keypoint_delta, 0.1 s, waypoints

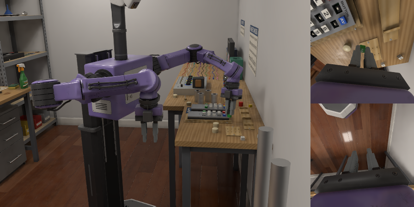R -33 447 1062, 0 100 0, 99 0 -11, 28. L 361 511 1518, -8 99 -10, 76 0 -65, 15. Base. Camera 589, -1 29 96, 100 3 0

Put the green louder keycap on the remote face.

R500499500495501500504501499 L483501507468500518510500512
